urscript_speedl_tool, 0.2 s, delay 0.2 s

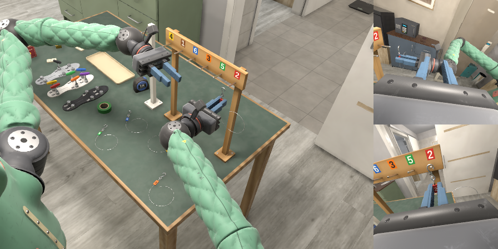R 140 667 768, 67 0 74, 74 0 -67, 10. L -13 577 754, 66 12 -74, -74 -9 -67, 32. Camera 1006, 4 71 70, 100 -5 0

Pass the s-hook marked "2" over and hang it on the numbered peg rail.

speedl(in_tool([0.000, 0.001, 0.001, -0.03, -0.02, 0.00]), a=5) # right
rq_move(255) # right
speedl(in_tool([0.000, 0.001, 0.001, 0.00, 0.00, 0.00]), a=5) # left
rq_move(182) # left
